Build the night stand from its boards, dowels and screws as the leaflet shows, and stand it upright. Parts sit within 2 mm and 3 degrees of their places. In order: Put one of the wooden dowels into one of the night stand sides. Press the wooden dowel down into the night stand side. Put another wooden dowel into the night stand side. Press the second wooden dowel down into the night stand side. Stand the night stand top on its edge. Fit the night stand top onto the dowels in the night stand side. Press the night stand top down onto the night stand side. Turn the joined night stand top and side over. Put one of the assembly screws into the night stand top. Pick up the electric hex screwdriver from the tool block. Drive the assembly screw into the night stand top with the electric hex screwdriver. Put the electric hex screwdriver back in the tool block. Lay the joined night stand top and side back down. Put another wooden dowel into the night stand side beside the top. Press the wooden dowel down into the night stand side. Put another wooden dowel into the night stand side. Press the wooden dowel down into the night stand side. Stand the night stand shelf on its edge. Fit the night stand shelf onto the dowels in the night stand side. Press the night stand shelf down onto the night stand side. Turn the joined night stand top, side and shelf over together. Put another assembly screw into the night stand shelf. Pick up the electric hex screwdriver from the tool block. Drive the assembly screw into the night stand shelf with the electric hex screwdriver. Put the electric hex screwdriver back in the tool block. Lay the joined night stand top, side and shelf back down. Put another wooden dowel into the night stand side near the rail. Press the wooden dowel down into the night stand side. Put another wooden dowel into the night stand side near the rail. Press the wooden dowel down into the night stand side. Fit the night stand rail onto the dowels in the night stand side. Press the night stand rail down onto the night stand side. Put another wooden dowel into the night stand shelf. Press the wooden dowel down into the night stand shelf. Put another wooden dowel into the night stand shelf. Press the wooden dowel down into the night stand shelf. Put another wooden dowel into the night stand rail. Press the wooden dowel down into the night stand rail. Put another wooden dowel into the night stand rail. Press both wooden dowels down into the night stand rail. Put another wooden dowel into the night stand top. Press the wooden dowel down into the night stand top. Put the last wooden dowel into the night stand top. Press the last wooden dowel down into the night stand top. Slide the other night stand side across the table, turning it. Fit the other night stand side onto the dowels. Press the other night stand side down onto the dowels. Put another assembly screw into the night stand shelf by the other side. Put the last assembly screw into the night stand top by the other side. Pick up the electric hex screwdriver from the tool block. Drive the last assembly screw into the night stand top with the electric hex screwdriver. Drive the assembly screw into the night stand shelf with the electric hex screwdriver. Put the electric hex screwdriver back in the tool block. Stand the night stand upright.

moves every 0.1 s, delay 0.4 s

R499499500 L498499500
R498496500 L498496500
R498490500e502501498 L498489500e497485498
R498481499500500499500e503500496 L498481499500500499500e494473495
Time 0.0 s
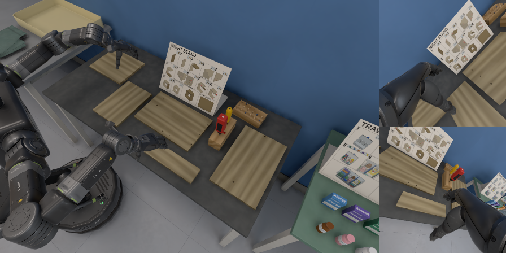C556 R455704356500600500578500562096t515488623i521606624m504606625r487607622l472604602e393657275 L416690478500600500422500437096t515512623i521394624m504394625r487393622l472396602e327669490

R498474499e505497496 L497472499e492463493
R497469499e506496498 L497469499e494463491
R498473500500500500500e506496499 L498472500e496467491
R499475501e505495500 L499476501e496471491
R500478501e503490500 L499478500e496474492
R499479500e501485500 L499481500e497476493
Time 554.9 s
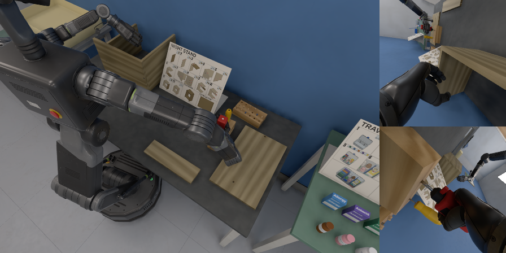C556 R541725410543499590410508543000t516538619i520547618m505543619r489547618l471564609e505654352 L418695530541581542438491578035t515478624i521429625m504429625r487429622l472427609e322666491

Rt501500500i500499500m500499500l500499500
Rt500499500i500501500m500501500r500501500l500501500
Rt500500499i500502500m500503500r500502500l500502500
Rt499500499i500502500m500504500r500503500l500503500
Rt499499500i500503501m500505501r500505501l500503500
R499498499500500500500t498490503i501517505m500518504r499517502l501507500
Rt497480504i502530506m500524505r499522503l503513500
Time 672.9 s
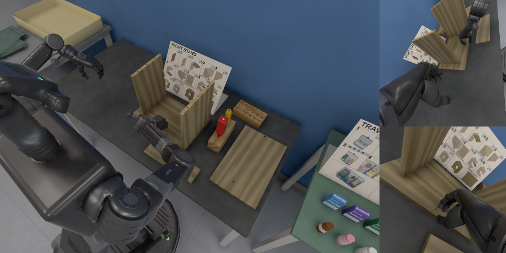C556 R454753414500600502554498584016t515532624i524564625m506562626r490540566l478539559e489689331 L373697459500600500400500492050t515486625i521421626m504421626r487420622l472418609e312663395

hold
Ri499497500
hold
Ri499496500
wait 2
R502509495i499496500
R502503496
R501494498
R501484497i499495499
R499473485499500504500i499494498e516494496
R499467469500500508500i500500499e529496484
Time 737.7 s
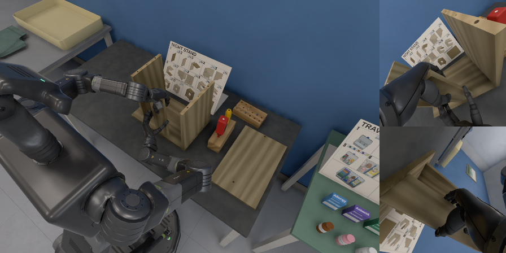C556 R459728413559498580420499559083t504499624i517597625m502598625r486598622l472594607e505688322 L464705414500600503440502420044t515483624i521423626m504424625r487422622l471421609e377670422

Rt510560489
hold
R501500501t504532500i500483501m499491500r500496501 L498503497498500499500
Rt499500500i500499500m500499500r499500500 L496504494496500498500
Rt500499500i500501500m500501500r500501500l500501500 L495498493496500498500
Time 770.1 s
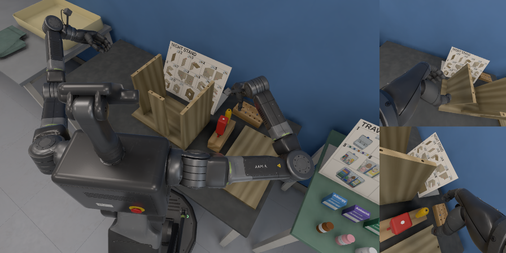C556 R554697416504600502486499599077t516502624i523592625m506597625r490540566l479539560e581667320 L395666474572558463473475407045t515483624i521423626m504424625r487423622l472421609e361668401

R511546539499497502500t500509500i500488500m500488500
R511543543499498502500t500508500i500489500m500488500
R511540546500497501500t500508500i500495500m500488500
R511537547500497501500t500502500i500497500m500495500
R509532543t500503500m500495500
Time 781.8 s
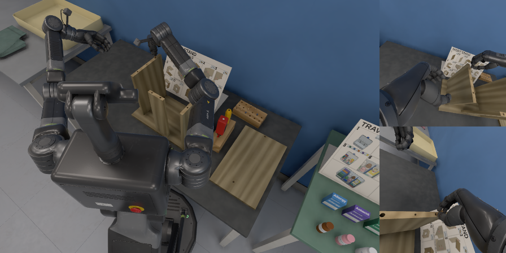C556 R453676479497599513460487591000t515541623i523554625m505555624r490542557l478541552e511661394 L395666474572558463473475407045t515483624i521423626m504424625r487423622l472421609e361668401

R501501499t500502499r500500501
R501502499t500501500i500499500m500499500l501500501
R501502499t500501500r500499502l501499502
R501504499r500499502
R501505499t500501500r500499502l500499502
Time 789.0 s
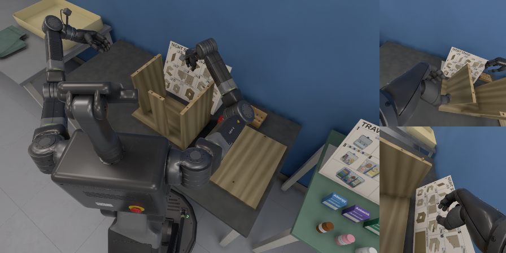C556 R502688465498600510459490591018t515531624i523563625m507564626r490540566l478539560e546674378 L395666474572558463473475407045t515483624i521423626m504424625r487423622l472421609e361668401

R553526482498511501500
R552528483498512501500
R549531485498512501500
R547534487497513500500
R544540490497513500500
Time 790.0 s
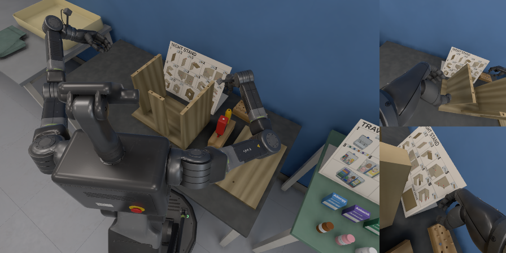C556 R552717451499600505492495600018t515531624i523563625m507564626r490540566l478539560e568683350 L395666474572558463473475407045t515483624i521423626m504424625r487423622l472421609e361668401

R517533502499506499500
R511520502499504500500
R504508501500502500500
hold
R499499499
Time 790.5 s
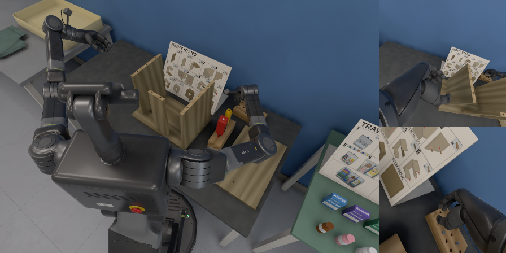C556 R567740451500600500508500600018t515531624i523563625m507564626r490540566l478539560e565689348 L395666474572558463473475407045t515483624i521423626m504424625r487423622l472421609e361668401

hold
hold
hold
hold
R498498500
hold
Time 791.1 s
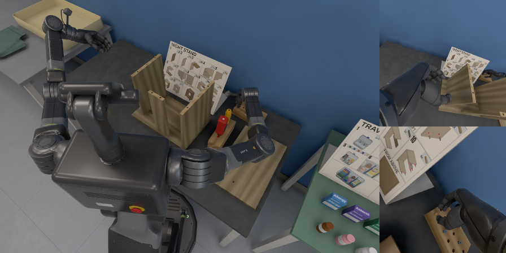C556 R568744452500600500511500599018t515531624i523563625m507564626r490540566l478539560e564690350 L395666474572558463473475407045t515483624i521423626m504424625r487423622l472421609e361668401

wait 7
R499506499t500501500i500498500m500498500
R499514498t501503499m500497499
R499517498t500501501m500498500
R500513499t500503499i500498499m500498499
R500507499t500500501i501500500m499500500
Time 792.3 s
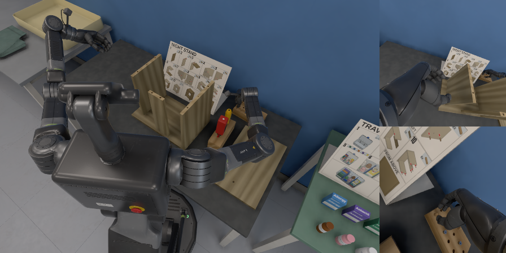C556 R568744452500600500511500599018t515531624i523563625m507564626r490540566l478539560e564690350 L395666474572558463473475407045t515483624i521423626m504424625r487423622l472421609e361668401

Rm500501500
hold
hold
hold
Rt500506500i499495500m500495500
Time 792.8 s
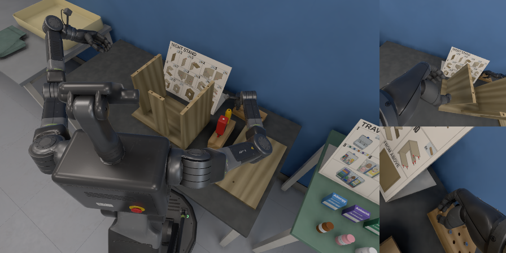C556 R568750452500600500511500599012t515533624i523560625m506561625r490540566l478539560e562692350 L395666474572558463473475407045t515483624i521423626m504424625r487423622l472421609e361668401

hold
Ri500495500m500495500
Rt500505498i500498499m500498499
Rt500500499i500499500m500498500
Rt500499500m500499500
Rt500499500m499500500
Rt500505499i500498499m500499499r500500499l501500499
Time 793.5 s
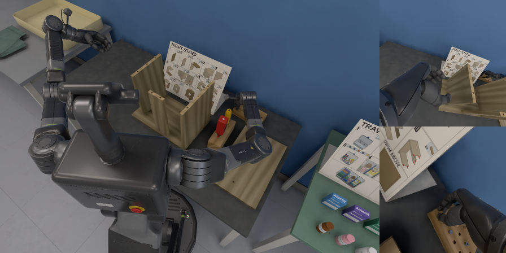C556 R568750452500600500511500599004t515538625i524557626m507557625r490540566l478539560e562692350 L395666474572558463473475407045t515483624i521423626m504424625r487423622l472421609e361668401

Rt501508498i499497499m500497499r500500497l501500497
Rr500500498l501500498
Rt500502499i500499499m500499499
Rt500497500i500502500m500502500r500500502l500500501
Rt500494500i500504500m500504500l500500502
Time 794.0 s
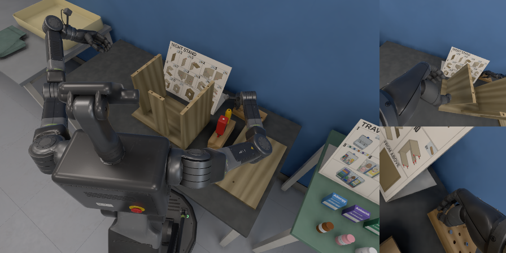C556 R568750452500600500511500599002t515539624i524555625m506556625r490540565l479539559e562692350 L395666474572558463473475407045t515483624i521423626m504424625r487423622l472421609e361668401

Rt500494501m500504501r500500502
hold
hold
hold
Rt500503500i500498500m500498500
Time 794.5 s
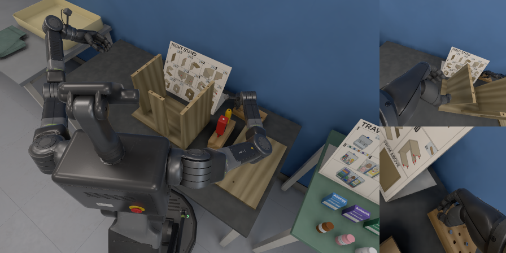C556 R568750452500600500511500599004t515538624i523557625m506557625r490540565l479539558e562692350 L395666474572558463473475407045t515483624i521423626m504424625r487423622l472421609e361668401

Rt500506499m500497499r500500499l500500499
Rt500503500m500498500r500500501l500501500
Rt500502500m500499500r500500501
Rt500505498i500498499m500497499r500500499l500500499
Rt500501500i501500500m500499500r499500500l500499500
Rt500504499i500498500m500498499r500500499l500500499
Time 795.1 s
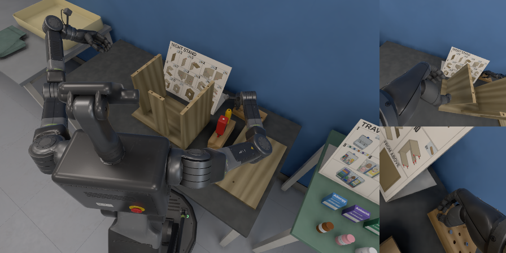C556 R568750452500600500511500599005t515538624i523558625m506557625r490540565l479539559e562692350 L395666474572558463473475407045t515483624i521423626m504424625r487423622l472421609e361668401

Rt501505498i499497499m500498499r500500497l501500498
Rt500504498
Rr500500497l501500497
Ri500498500r500500497
Rl500501498
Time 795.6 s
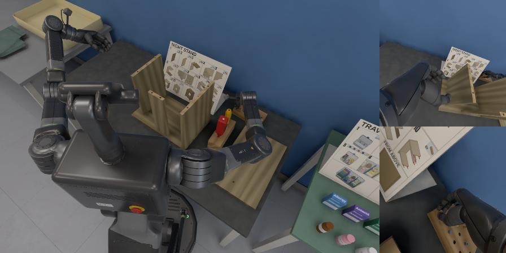C556 R568750452500600500511500599001t515540624i524556625m507556625r490540565l478539558e562692350 L395666474572558463473475407045t515483624i521423626m504424625r487423622l472421609e361668401

Rr500501498l500501498
Rt501504499r500501498
hold
Rm499498499r500501498l500501499
hold
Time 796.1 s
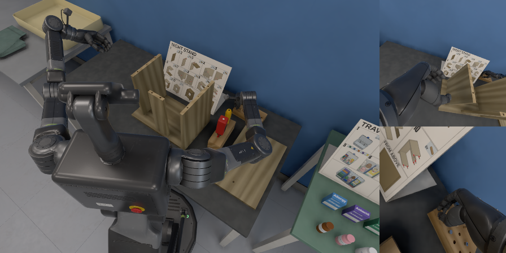C556 R568750452500600500511500599000t515541623i524556625m507555624r490540561l479540555e562692350 L395666474572558463473475407045t515483624i521423626m504424625r487423622l472421609e361668401

Rt500504499i499498499
Rr499501499
Rt500502500i500499500m500500501
Rr500500501
R500498499i500499499l500499501
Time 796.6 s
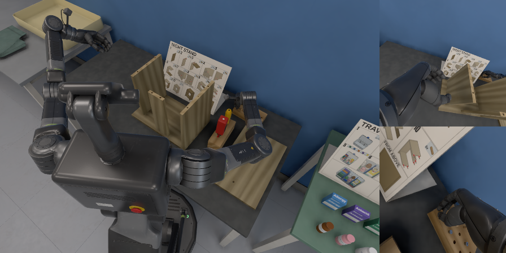C556 R568750452500600500511500599000t515541623i524556625m506554624r490541558l478541553e562692350 L395666474572558463473475407045t515483624i521423626m504424625r487423622l472421609e361668401

R500494499i499498499m501499499
R500487499r500500501
R500477500m500499500r500500501l501500501
R499469499
R496461498r500500501
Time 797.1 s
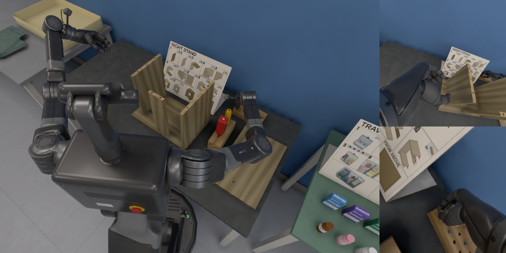C556 R568750452500600500511500599000t515541624i524556625m506555625r490542559l478541553e563692350 L395666474572558463473475407045t515483624i521423626m504424625r487423622l472421609e361668401

R492455496
R484449495501501500500
R476447494t500501500i500499500r500500501l500500501
R470446496m501500500
R467449498500500500500r500499502l500499502e501485510
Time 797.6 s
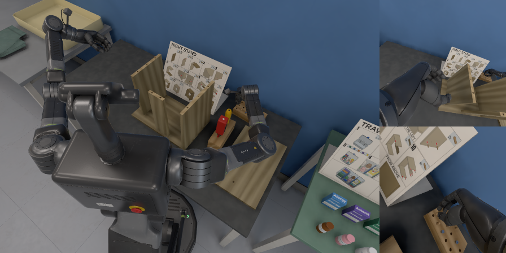C556 R567737452500600500511500599000t515541624i523556625m506554625r490542560l479540554e565689349 L395666474572558463473475407045t515483624i521423626m504424625r487423622l472421609e361668401

R463450500t500501500m500501500
R461453502501500500500r500499502
R457455504t501500500l500500501
R455457505501499500500
R452460506t500501500m500499500
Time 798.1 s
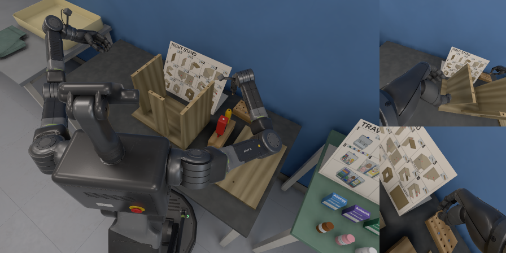C556 R555713450500600502512498599000t515540624i524556626m507554625r490541562l479540556e568682350 L395666474572558463473475407045t515483624i521423626m504424625r487423622l472421609e361668401

R451464506500499500500r500500501
R448467507l501500501
R447469507500499500500
R446472507500498500500
R444475506e470485529
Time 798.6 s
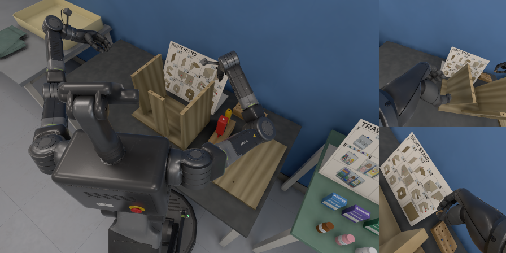C556 R534692453500600503511497599000t515540624i524556625m506555625r490540563l478540557e563677360 L395666474572558463473475407045t515483624i521423626m504424625r487423622l472421609e361668401

R444479505501498500500
R443481503501498500500
R441484502
R441486501500498500500
R441489500500497500500
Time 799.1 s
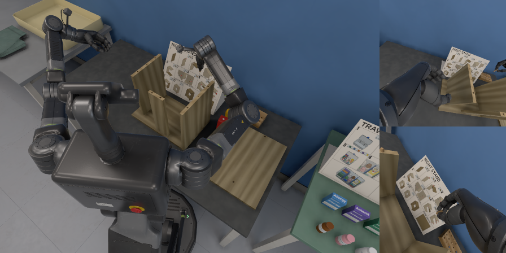C556 R508679457500600503509497600000t515540625i524556625m506555625r490540564l479539558e550671376 L395666474572558463473475407045t515483624i521423626m504424625r487423622l472421609e361668401

R441491498500497500500
R440493496500497500500e463483515
R440495494500497500500e465479512
R441497493499497500500e463482510
R441498491499496501500
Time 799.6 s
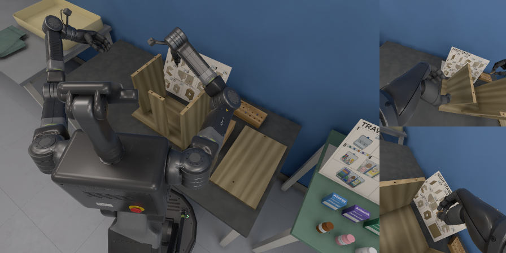C556 R479673459500600503505497600000t515540625i524556625m506555625r490540564l479539558e532666387 L395666474572558463473475407045t515483624i521423626m504424625r487423622l472421609e361668401

R443499490499495501500
R445499490499495500500
R455501491499495500500e468489502
R468504493e480487501
R484505496500498500500e493490500
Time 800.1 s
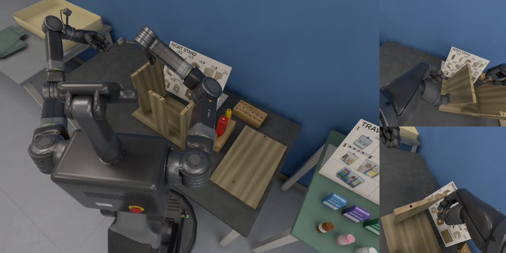C556 R450672456500600502500498600000t515540625i524556625m506555625r490540564l479539558e514658394 L395666474572558463473475407045t515483624i521423626m504424625r487423622l472421609e361668401

R496506498e499496500
R501504499e501499500
hold
R501499498500500501500
hold
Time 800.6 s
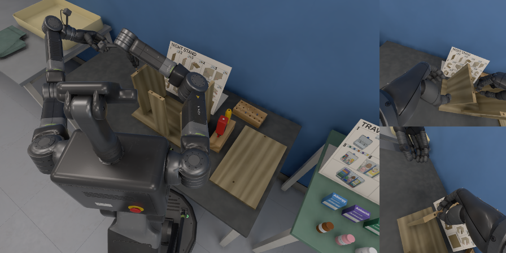C556 R433674454501600500494500600000t515540625i524556625m506555625r490540564l479539558e501654395 L394666474572558463473475407045t515483624i521423626m504424625r487423622l472421609e361668401

hold
hold
R501499499
hold
R502499498
R502499498
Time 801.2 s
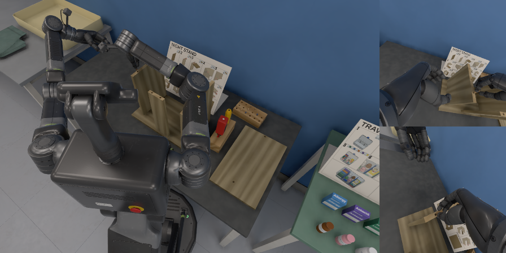C556 R433674454500600500494500600000t515540625i524556625m506555625r490540564l479539558e501653395 L395666474572558463473475407045t515483624i521423626m504424625r487423622l472421609e361668401

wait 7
R501500499
R501501498e502495500
R502503498e503494500
R502503498e504494500
R501504499
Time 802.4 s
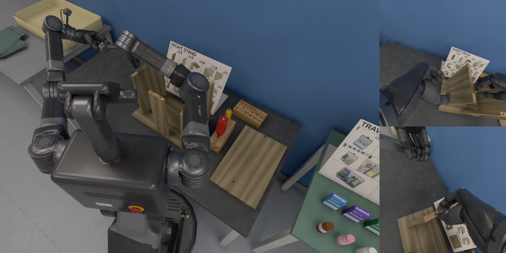C556 R433675454500600500494500600000t515540625i524556625m506555625r490540564l479539558e502654395 L395666474572558463473475407045t515483624i521423626m504424625r487423622l472421609e361668401

R501503499
R501502499
R501503498
R502504499
R501503499
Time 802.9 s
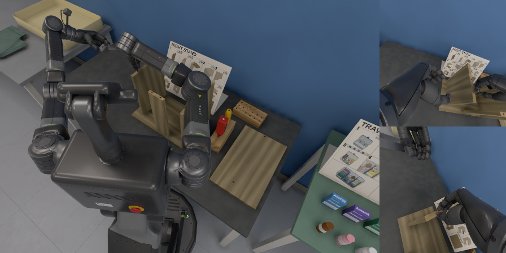C556 R434677454500600500494500600000t515540625i524556625m506555625r490540564l479539558e503652395 L395666474572558463473475407045t515483624i521423626m504424625r487423622l472421609e361668401

Rt500501499
R501501499
hold
hold
hold
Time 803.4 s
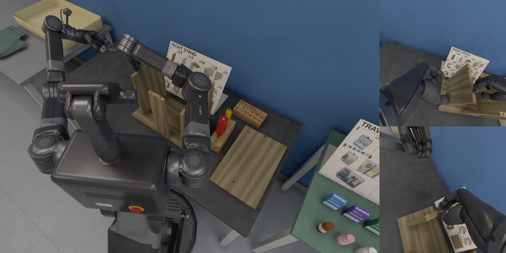C556 R434678453500600500494500600000t515540625i524556625m506554625r490540564l479539558e504653395 L395666474572558463473475407045t515483624i521423626m504424625r487423622l472421609e361668401

Rt500501500
hold
Rt500499500i500501500m500501500
Rt500499500i500502500m500502500
Rt500498500i500503500m500503500
Rt500497500i500503500m500503500
Rt500494500i500505500m500506500
Rr500500501l500500501
hold
Rt500498500r500500501
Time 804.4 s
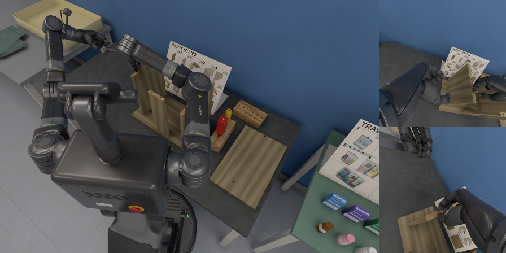C556 R434679454500600500494500600004t515538624i523557625m506556625r490540564l479539558e504653395 L395666474572558463473475407045t515483624i521423626m504424625r487423622l472421609e361668401

Rr500500501
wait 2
R501494499
R501489498
R503486496
R505487494
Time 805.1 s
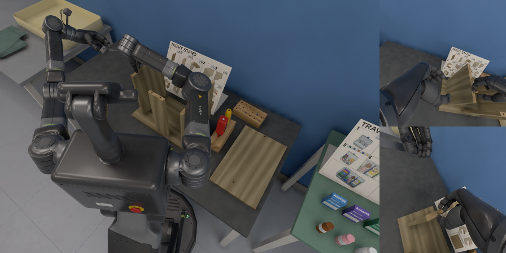C556 R434679454500600500494500600016t515531624i524562625m506562625r490540566l479539559e504653395 L395666474572558463473475407045t515483624i521423626m504424625r487423622l472421609e361668401

R507492492
R508500491
R506508493
R504511496
R502514498
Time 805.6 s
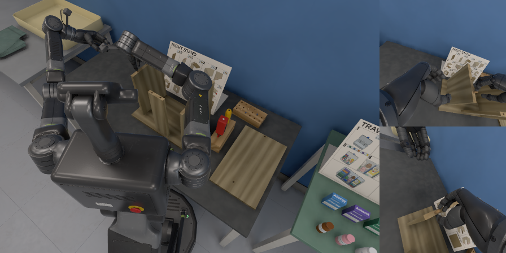C556 R435674452500600500494500600016t515531624i524562625m506562625r490540566l479539559e504652395 L395666474572558463473475407045t515483624i521423626m504424625r487423622l472421609e361668401

R502518498i500498500
R502524498
R503529497
R503530496
R503530496
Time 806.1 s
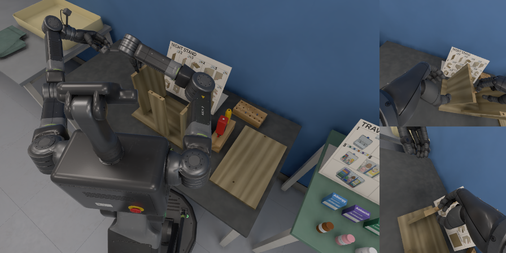C556 R436676451499600502494498600016t515531624i524563625m506562625r490540566l479539559e507653395 L394666474572558463473475407045t515483624i521423626m504424625r487423622l472421609e361668401

R503528496
hold
Ri499499502
hold
hold
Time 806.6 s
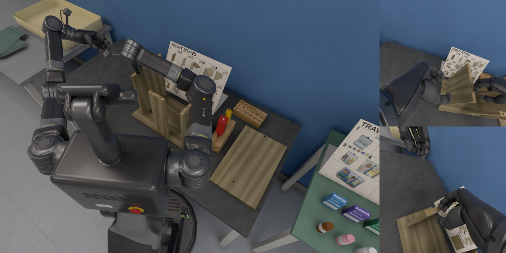C556 R436679451497600505494495600016t515531624i524562624m506562625r490540566l479539559e508657394 L395666474572558463473475407045t515483624i521423626m504424625r487423622l472421609e361668401

R503526496
Ri500500502
hold
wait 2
R503521497t500499500i500502501m500501500
R502516498e497499500
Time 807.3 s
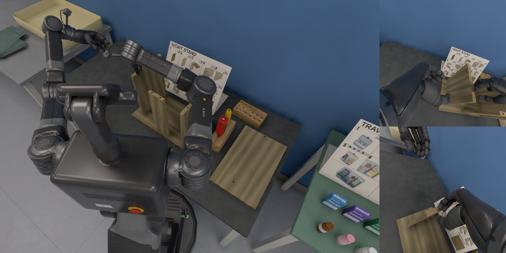C556 R436679451497600506494494600015t515531624i523562625m506562625r490540566l479539559e509657394 L395666474572558463473475407045t515483624i521423626m504424625r487423622l472421609e361668401

R502507499
R502497499
R508489500
R516484501497500498500i500502500
R534488503497500499500i500500499
R550499505497500500500
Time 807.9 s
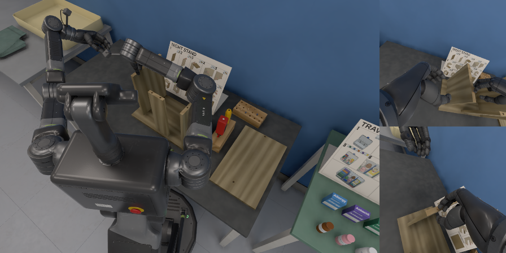C556 R436679451498600503494497600017t515530624i524562626m506563625r490540566l479539559e508655394 L395666474572558463473475407045t515483624i521423626m504424625r487423622l472421609e361668401

R561506506496500500500
R563506506496499500500
R563503505496499499500e542504487
R562502503497499499500e541503485
R563502501497499500500e540503483
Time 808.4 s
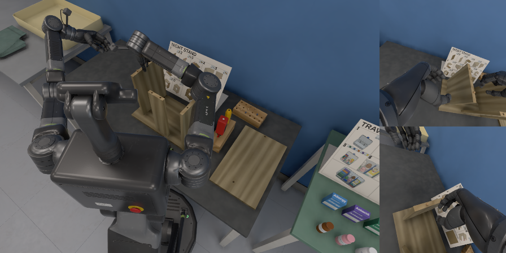C556 R447676452500600498494502600018t515531624i524563626m506563625r490540566l479539559e515653393 L394666474572558463473475407045t515483624i521423626m504424625r487423622l472421609e361668401

R563504500497499500500
R563507500498498500500
R563511500499498500500
R561516500499498500500
R560519500499498500500
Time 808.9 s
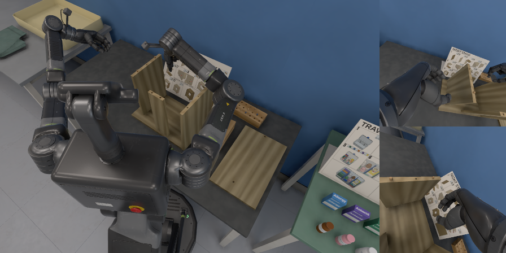C556 R477678454501600492492508599018t515531624i524563626m506563625r490540566l479539559e536656387 L395666474572558463473475407045t515483624i521423626m504424625r487423622l472421609e361668401

R558523500500498500500
R557527500501498500500e526511475
R555530500501498501500
R554532500501498500500
R552534500501498500500
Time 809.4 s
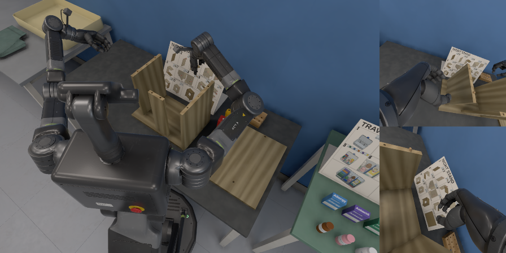C556 R506684454501599490489510599018t515531624i524563626m506563625r490540566l479539559e552661376 L395666474572558463473475407045t515483624i521423626m504424625r487423622l472421609e361668401

R551536499502498500500
R550538498502498501500
R549538498502498500500
R548540497503498500500
R547540496503498500500
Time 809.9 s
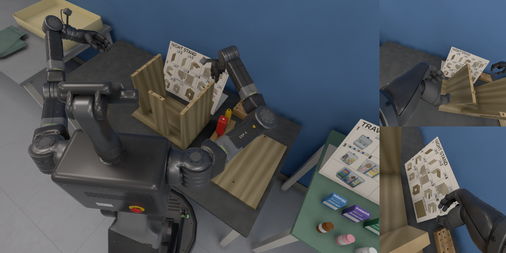C556 R533699455501600491485509598018t515531624i524563626m506563625r490540566l479539559e563667364 L395666474572558463473475407045t515483624i521423626m504424625r487423622l472421609e361668401

R546540494503498500500
R547540494503498500500
R545540493503498500500e499511496
R543540492503498500500
R537535491502498500500
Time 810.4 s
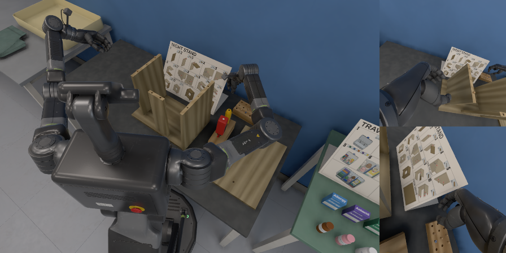C556 R556718454501600494482506598018t515531624i524563626m506563625r490540566l479539559e567674356 L395666474572558463473475407045t515483624i521423626m504424625r487423622l472421609e361668401

R530529491502498500500
R522520493502498500500
R515514494
R508506497
hold
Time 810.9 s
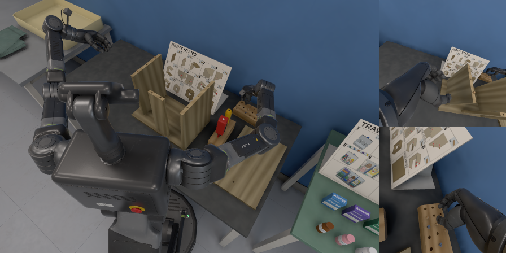C556 R578737451500600498478502598018t515531624i524563626m506563625r490540566l479539559e566680354 L395666474572558463473475407045t515483624i521423626m504424625r487423622l472421609e361668401

hold
hold
hold
hold
hold
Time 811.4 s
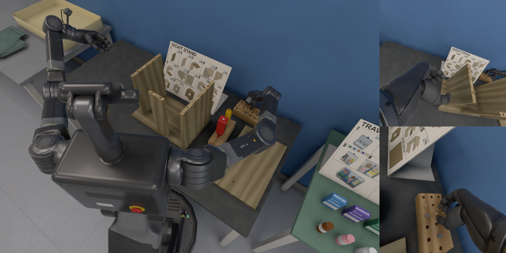C556 R585744449500600500476500597018t515531624i524563626m506563625r490540566l479539559e564683356 L395666474572558463473475407045t515483624i521423626m504424625r487423622l472421609e361668401

hold
R498498499
hold
R498498499
hold
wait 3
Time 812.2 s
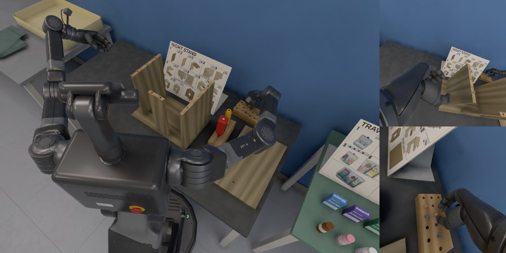C556 R585744449500600500476500597018t515531624i524563626m506563625r490540566l479539559e564683355 L395666474572558463473475407045t515483624i521423626m504424625r487423622l472421609e361668401

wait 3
R499506498t501502500i500498500m500499500
R499513497t501506499i500496499m500497499r500500498l500500499
R499517497t500502500i500498500m500499500r499500500l500500501
R499513498t500499500r500500501
Ri500501500r500500501
hold
R499499499
hold
